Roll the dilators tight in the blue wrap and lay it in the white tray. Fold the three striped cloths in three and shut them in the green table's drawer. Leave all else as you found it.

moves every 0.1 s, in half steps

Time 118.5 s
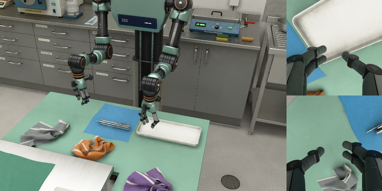C533 R418738590500600501568500427037t500471646i512525647m488525647e442698664 L511745551500600500571500429032t500525645i512476647m488476647e536695626

R494504477498520501500t500503500i500499500m500499500 L493496487500460500500
R495504479498520501500t500502500 L494498489500460500500
R495502479500520500500t500502500 L494498489500460500500
R495504479500522500500 L493498487500460500500
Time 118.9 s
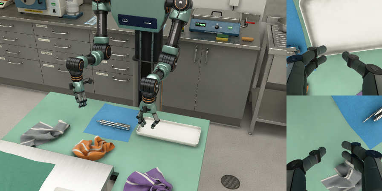C533 R416739584500600500555500416032t500474646i512523647m488523647e440697659 L509745547500600500590500457032t500525645i512476647m488476647e535694623

R496504478500522500500 L492498488500460500500
R499506479500520500500 L492500488498462501500
R500506477498520501500 L490500489498460501500
R500506477498522501500 L488500489500460500500
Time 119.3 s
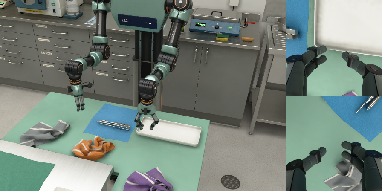C533 R416740580500600500543500410032t500475646i512524647m488523647e439695655 L507746545500600500598500481032t500525645i512476647m488476647e534692620

R502506476500522500500 L486500490500462500500
R502508476500520500500 L486502490500460500500
R505508477500520500500 L486502490500460500500
R505508477498520501500 L484502491500460500500
